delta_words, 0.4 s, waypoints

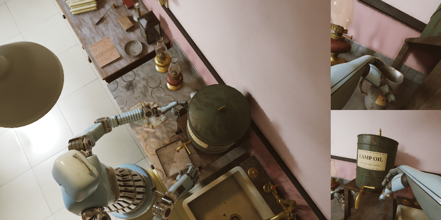R 17 1456 133, -11 83 55, 84 -21 49, 36, tips 17 63 127, 25 115 127, 6 115 127, -11 116 122, -28 119 106. L 28 1751 518, 66 44 -61, -68 0 -74, 86, tips 16 -32 126, 25 -136 127, 6 -134 127, -11 -135 122, -27 -134 106. Camera 1851, -5 95 30, 100 5 0

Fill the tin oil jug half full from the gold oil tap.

R open 1t500499499i500500500m500500500r500500500l500501500 L left 16 up 13 near 2 tipaway 0 close 24t500480503i499517501m500509499r500505501l500502500
